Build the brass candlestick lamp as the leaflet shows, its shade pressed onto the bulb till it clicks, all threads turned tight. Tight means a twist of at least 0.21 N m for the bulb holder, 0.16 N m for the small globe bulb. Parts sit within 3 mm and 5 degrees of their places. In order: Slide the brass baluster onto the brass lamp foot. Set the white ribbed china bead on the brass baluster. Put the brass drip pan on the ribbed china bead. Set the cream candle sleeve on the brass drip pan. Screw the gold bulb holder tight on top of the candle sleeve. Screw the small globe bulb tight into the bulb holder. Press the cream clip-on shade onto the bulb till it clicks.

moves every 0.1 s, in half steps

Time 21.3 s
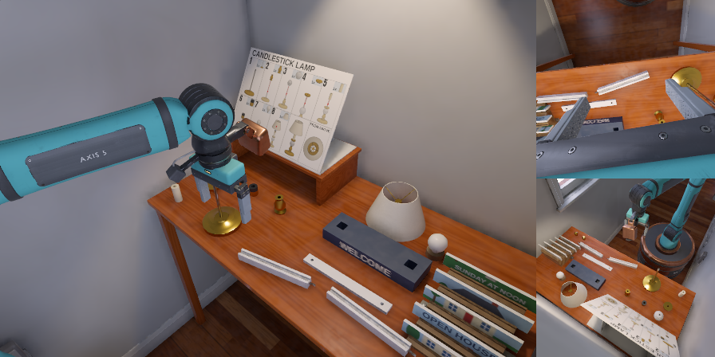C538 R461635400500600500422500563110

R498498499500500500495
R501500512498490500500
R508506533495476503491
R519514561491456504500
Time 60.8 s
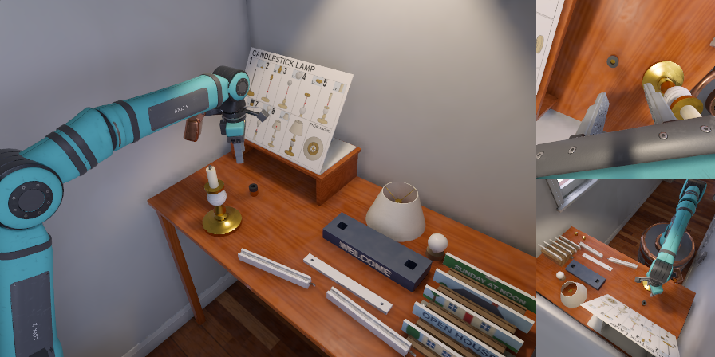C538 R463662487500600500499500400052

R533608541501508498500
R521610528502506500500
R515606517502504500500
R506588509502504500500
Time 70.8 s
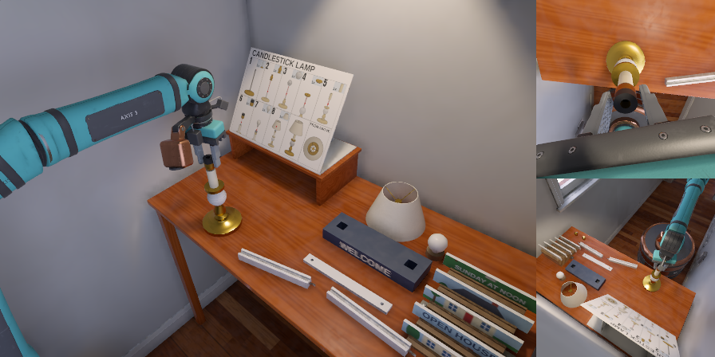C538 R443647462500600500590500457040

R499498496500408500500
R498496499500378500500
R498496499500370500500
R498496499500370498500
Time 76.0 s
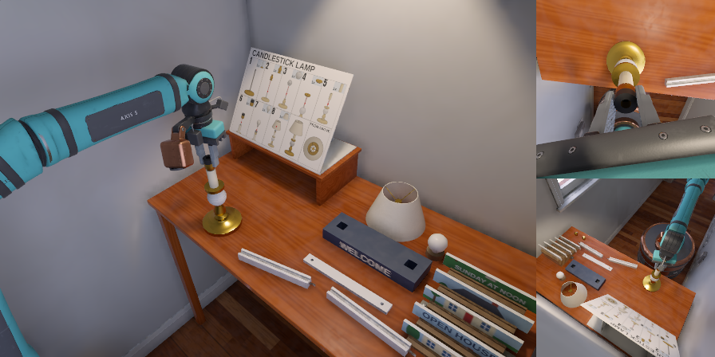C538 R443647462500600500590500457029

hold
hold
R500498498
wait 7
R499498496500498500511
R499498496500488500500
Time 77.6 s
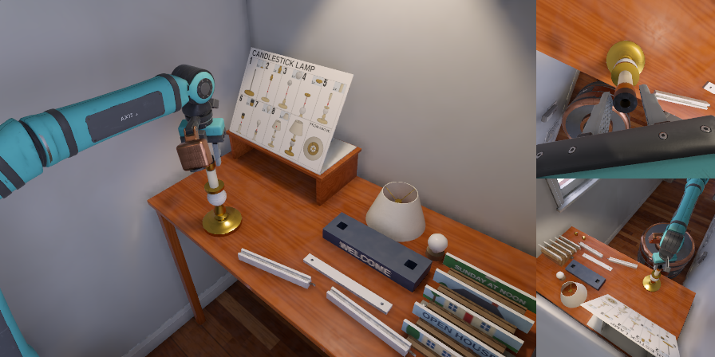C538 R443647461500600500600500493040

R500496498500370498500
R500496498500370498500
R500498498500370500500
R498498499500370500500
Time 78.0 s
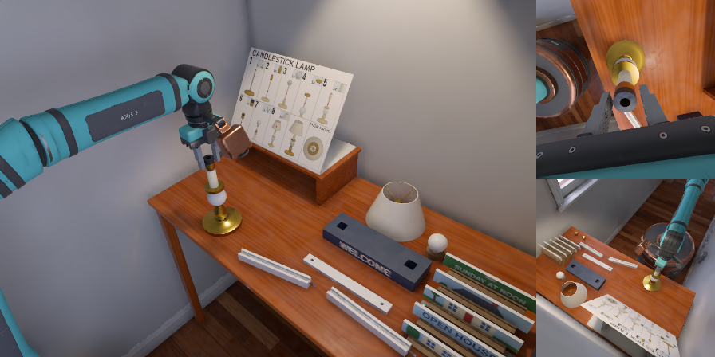C538 R443647461500600500566500575040

R498498499500370500500
R498498499502370500500
R500498498502370500500
R500498498502370500500
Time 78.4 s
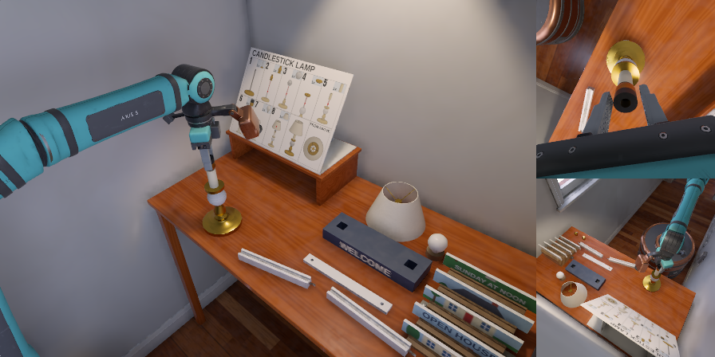C538 R443647461500600500489500599040

R500496498500370500500
R500496498500370500500
R500498498500370500500
R500498498502370500500
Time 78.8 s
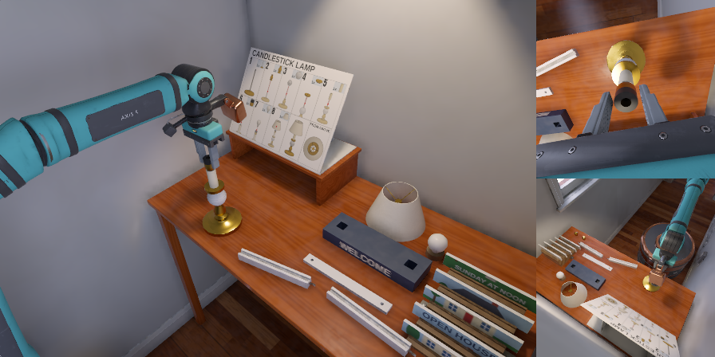C538 R443647461500600499419500559040

R498498499502370500500
R498498499500370500500
R498498499500370500500
R500498498500370500500
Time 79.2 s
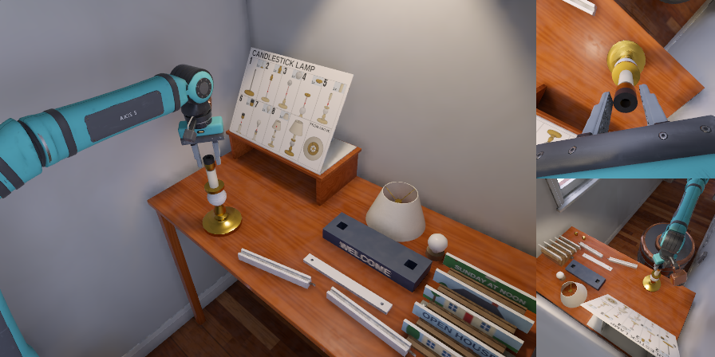C538 R443647462501600500402501480040

R500496498500370502500
R500496498498376500500
R500498498498408500500
R500498498500446500460
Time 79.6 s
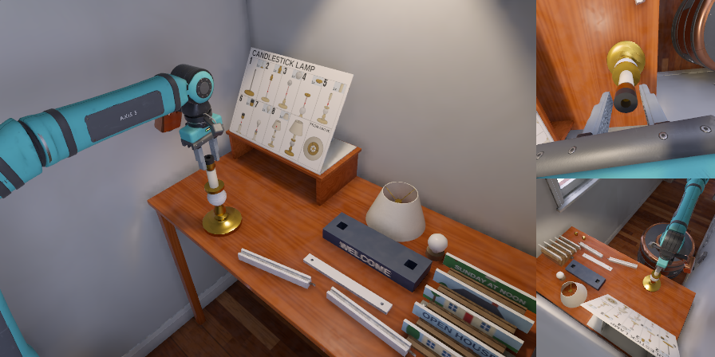C538 R443647461501600500443500418040

hold
R498498499500504500500
R498498499500546500500
R498498499500586500500
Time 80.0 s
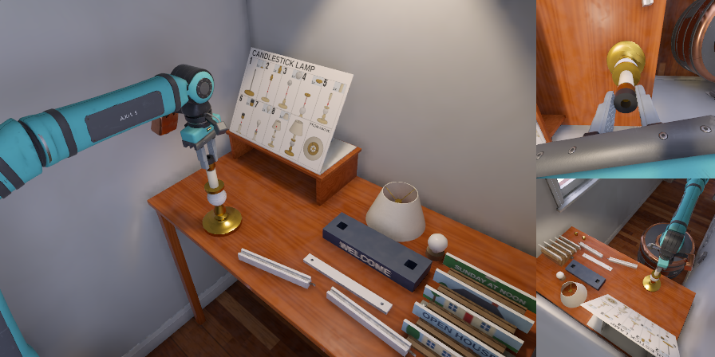C538 R443647461501600500448501414029

R498498499500612500500
R498500499500620500500
R498500500500622500500
R500500500500622500500
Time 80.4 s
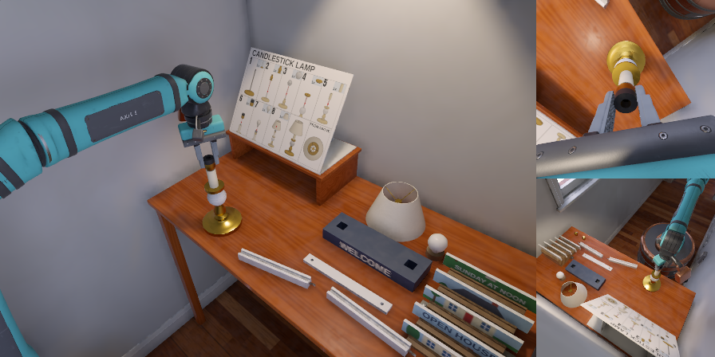C538 R443647461501600500403500476029

R500500500500622500500
R500500500502622500500
R500500500502622500500
R500500500502620500500
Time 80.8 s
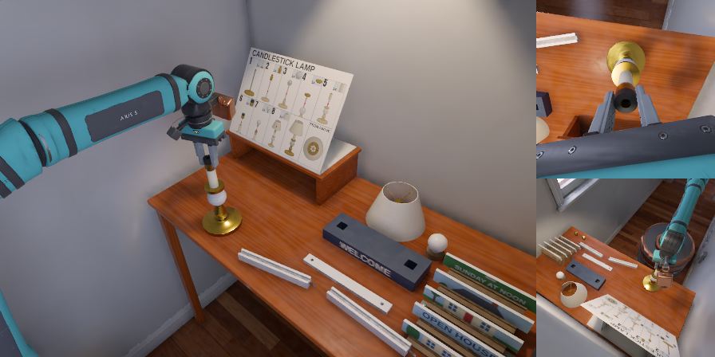C538 R443647461500600500414500551029

R500500500502620500500
R500500500502622500500
R502500500502622500500
R502500500502622500500
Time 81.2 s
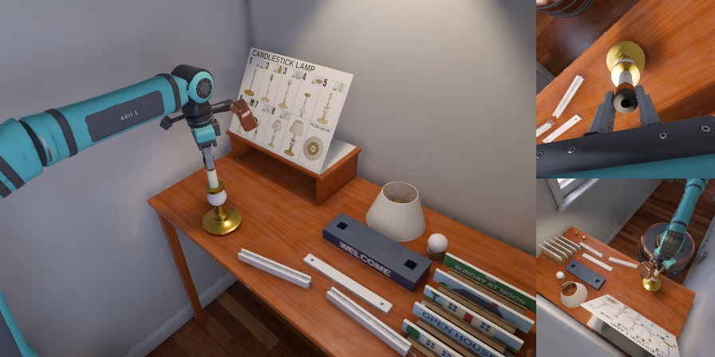C538 R443647461500600500474500597029

R502500500500622500500
R501500498500622498500
R501500498500622498500
R501500498500620500500
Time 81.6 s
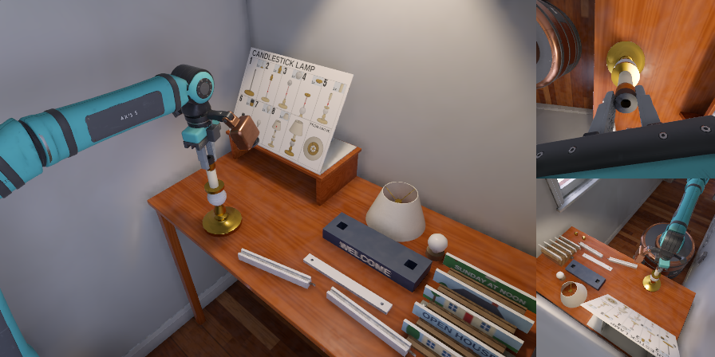C538 R443647462500600500550500587029

R501500498500620500500
R501500498500622500500
R501500498500622500500
R501500496500622500500
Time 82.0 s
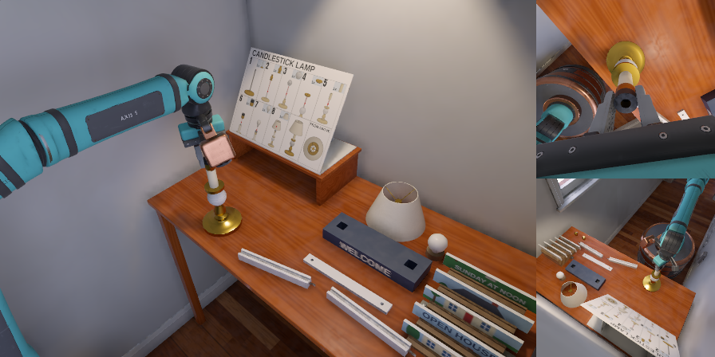C538 R443647462500600500596500528029

R501500496500620500500
R501500496500614500500
R499500496500578500500
R499500496500538500500
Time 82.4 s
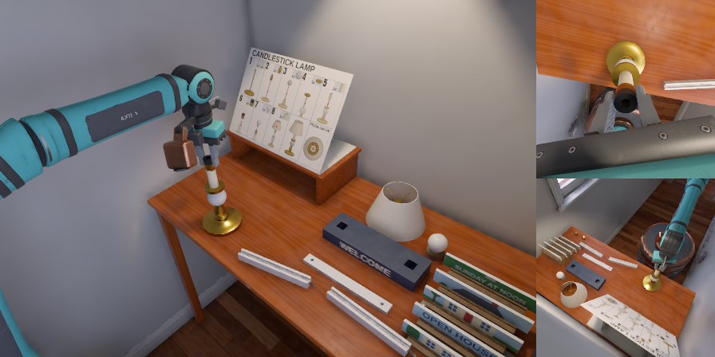C538 R443648462500600500592500460029

hold
hold
hold
R500498498500500500500
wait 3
R499498496500496500511
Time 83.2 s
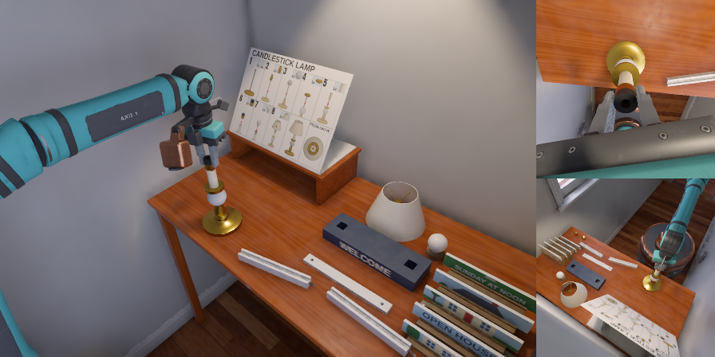C538 R443648462500600500590500456029

R499498496500486500500
R499498496500448500500
R500498498500406500500
R498498499500378500500
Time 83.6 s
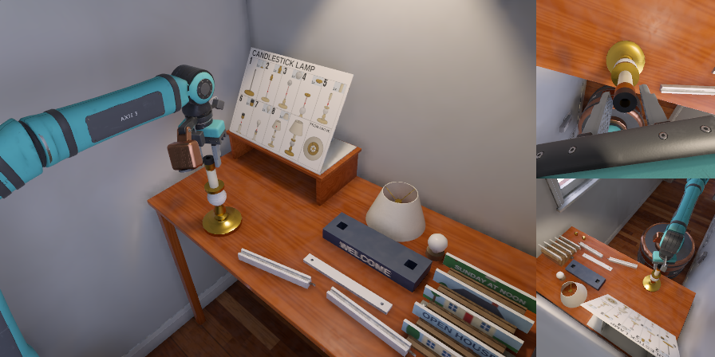C538 R443648461500600500598500483040

R498496499500370498500
R498496499500370498500
R500496498500370498500
R500498498500370500500
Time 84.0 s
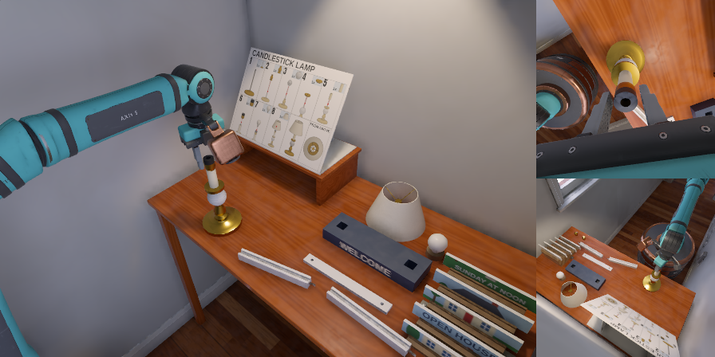C538 R443647461500600500585500552040

R500498498500370500500
R498498499500370500500
R498498499502370500500
R498498499502370500500
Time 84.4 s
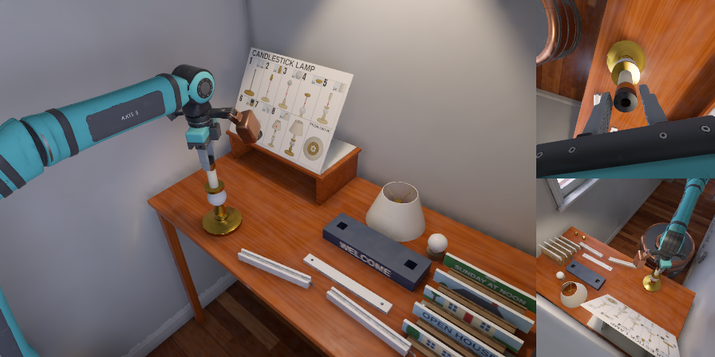C538 R443648461500600500509501600040

R500498498502370500500
R500496498500370500500
R500496498500370500500
R500498498500370500500
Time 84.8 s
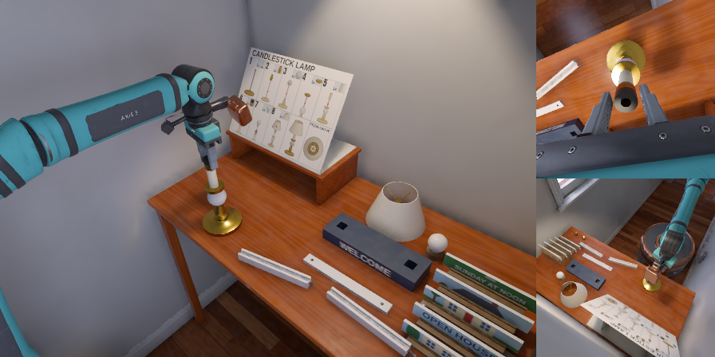C538 R443647461500600499432500574040

R500498498502370500500
R500498498502370500500
R498496499500370500500
R498498499500370500500
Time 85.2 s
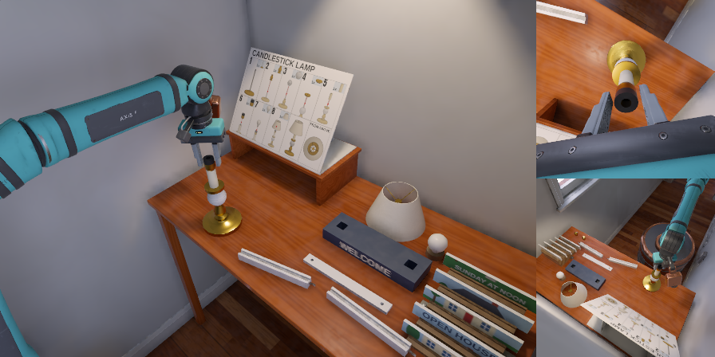C538 R443647461501600500400501500040

R498498499500370500500
R500498498500370502500
R500498498498376500500
R500498498498408500500
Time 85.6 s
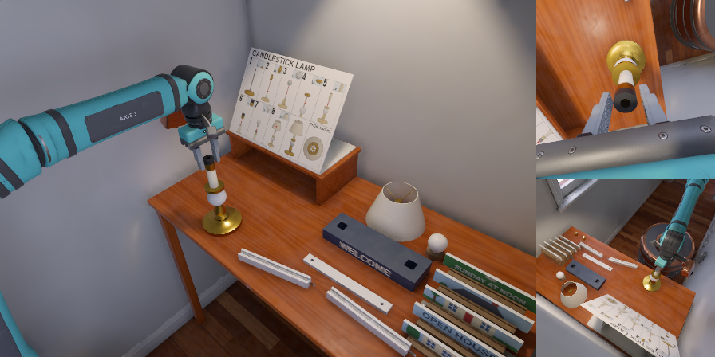C538 R443647461500600500432501427040

R500498498500446500460
hold
R500500498500504500500
R498500499500544500500
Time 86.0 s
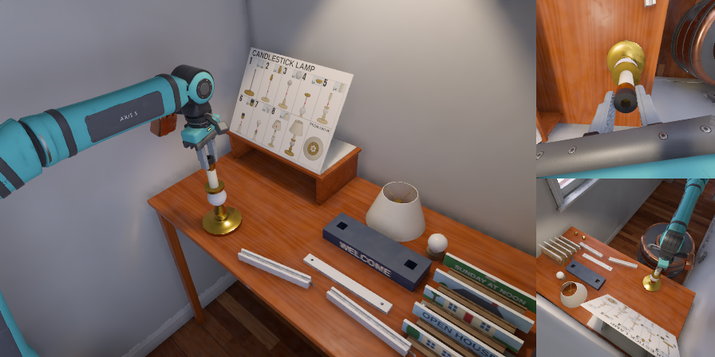C538 R443648461500600500451501413029

R498502499500584500500
R498502499500612500500
R498502499500620500500
R500502498500620502500
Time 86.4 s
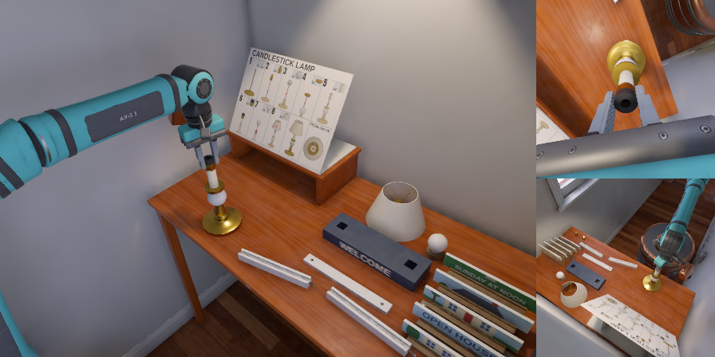C538 R443648461501600500410501456029

R500504498500620502500
R500504498500622500500
R500502500500622500500
R500502500500620500500
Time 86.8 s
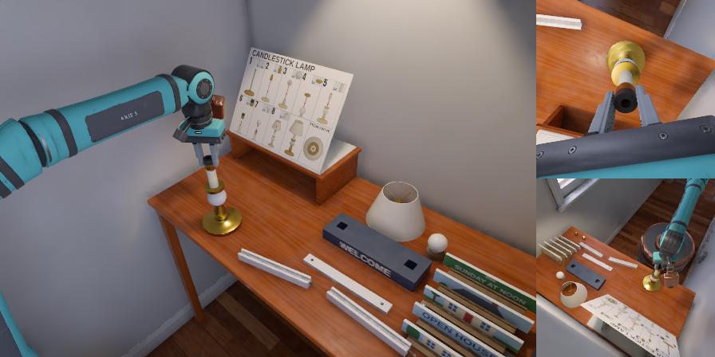C538 R443648461500600500405500530029

R500502500500620500500
R500504500500620500500
R500502500500620500500
R500502498500620500500
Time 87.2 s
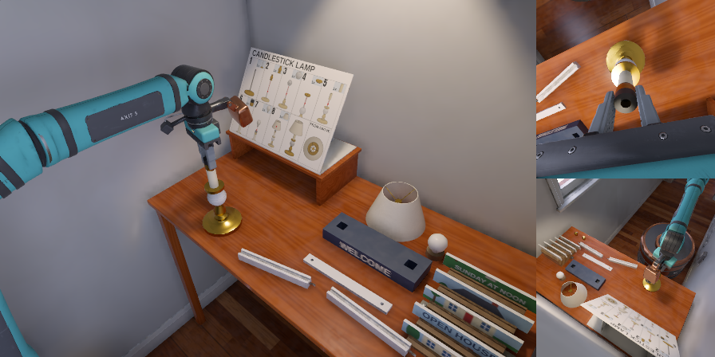C538 R443648461500600500451500587029

R500502498500622500500
R501502498500622500500
R501502498500620500500
R501502498500620500500
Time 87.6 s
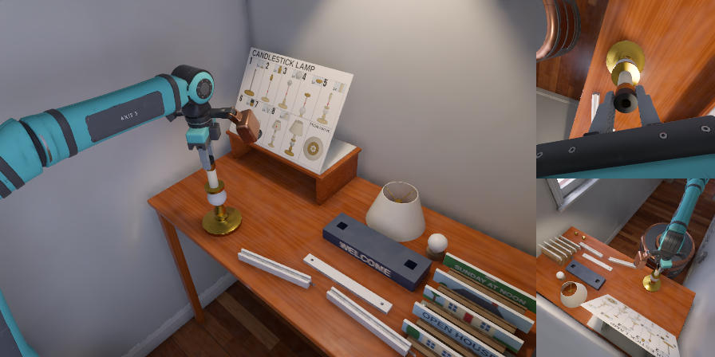C538 R443648462500600500525500597029

R501504498500618500500
R501504498500608500500
R501504498500594500500
R501502498500578500500
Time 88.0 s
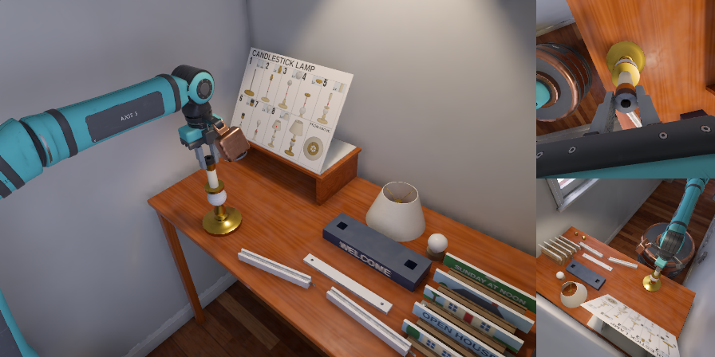C538 R443648462500600500576500565029

R501502498500564500500
R501502496500550500500
R499502496500540500500
R499502496500526500500
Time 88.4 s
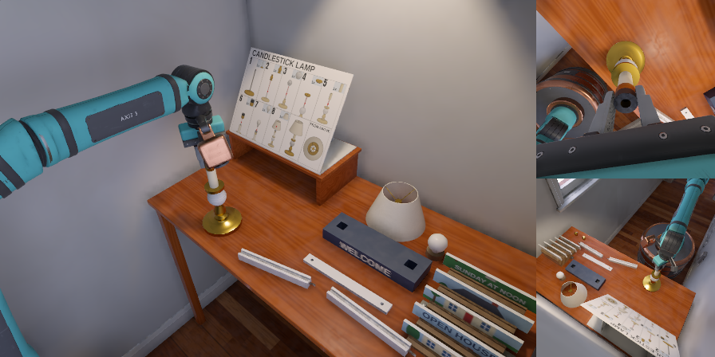C538 R443648462500600500595500532029

hold
hold
hold
R500498498500500500500
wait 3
R500498498500500500518
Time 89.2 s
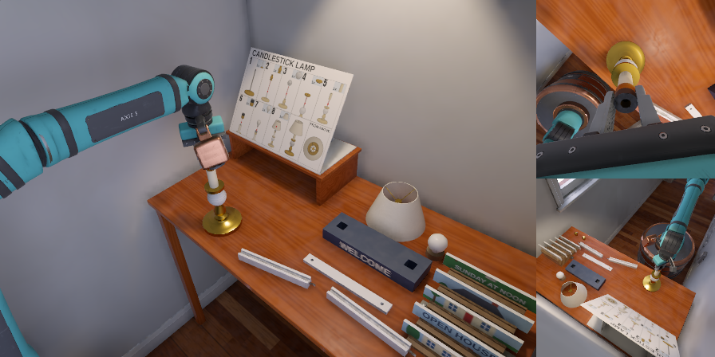C538 R443648462500600500597500525029

hold
hold
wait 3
R498496499500502500500
R495496497 B501499500
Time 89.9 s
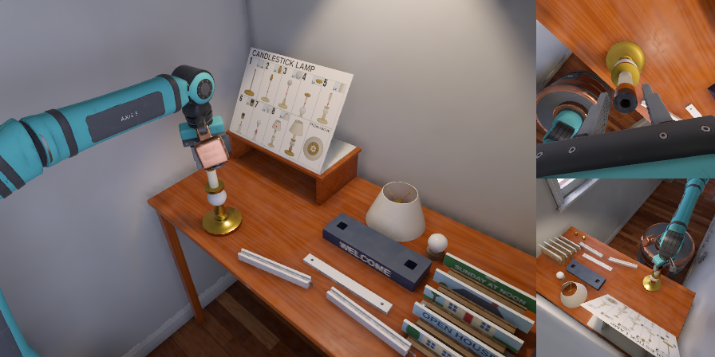C538 R443648462500600500597500525047

R490498494 B503498500
R486498493 B506497500
R482498492 B508496500
R477498491 B509494500
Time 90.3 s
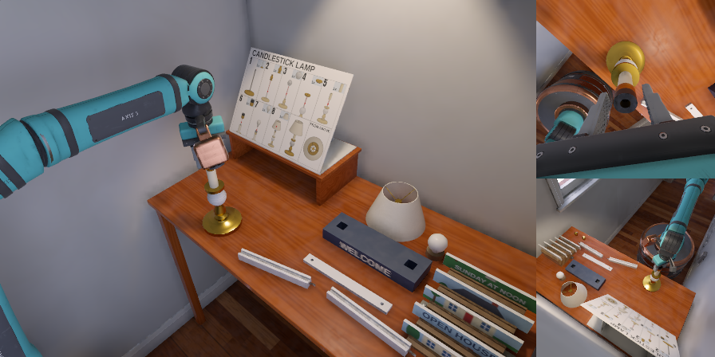C538 R443648462500600500597500524047

R472498488 B510493500
R470496487 B511493499
R468498487 B512492499
R466498486 B513492500
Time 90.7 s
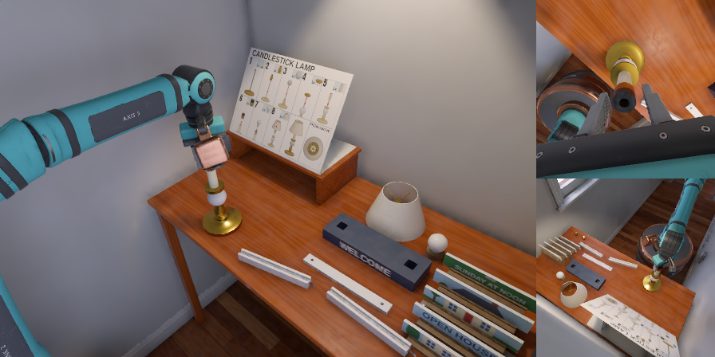C538 R443648461500600500597500524047

R464498486 B514491500
R464496486 B514491500
R466498486 B514491500
R466496486 B513492500
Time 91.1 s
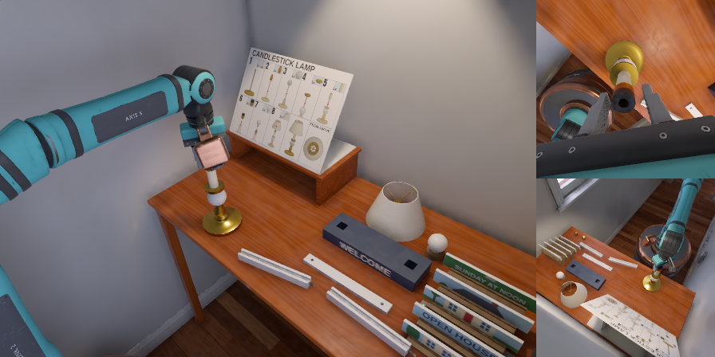C538 R444648461500600500597500524047

R466498488 B512492499
R468498487 B511493499
R472498488 B510494500
R475496490 B509495500
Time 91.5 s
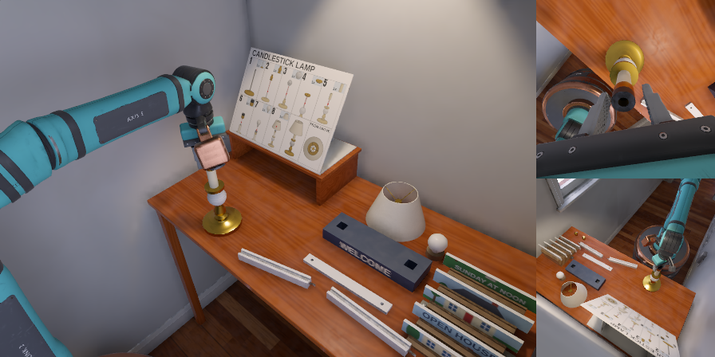C538 R444648461500600500597500524047

R480498493 B508495500
R484498494 B506496500
hold
R493496496 B501499500
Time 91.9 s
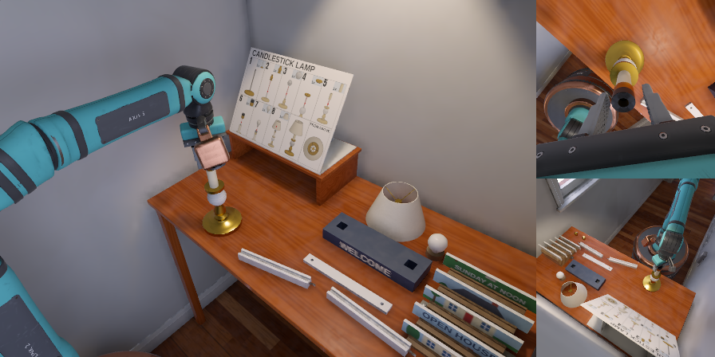C538 R444648461500600500597500524047

hold
hold
hold
R500472498500500500503
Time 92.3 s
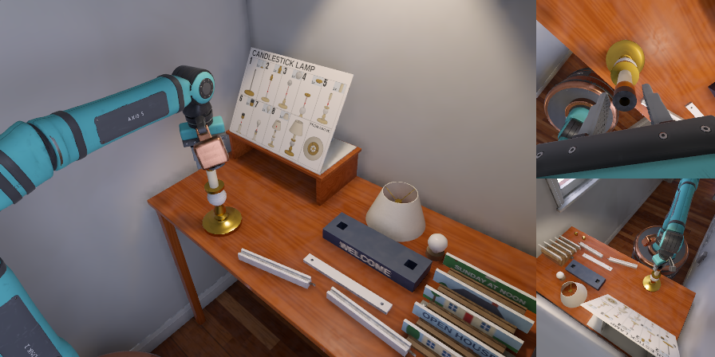C538 R443648461500600500597500524047

R505450495500494500509
R531440476500468500500
R563450453500438500503
R589474436500414500500
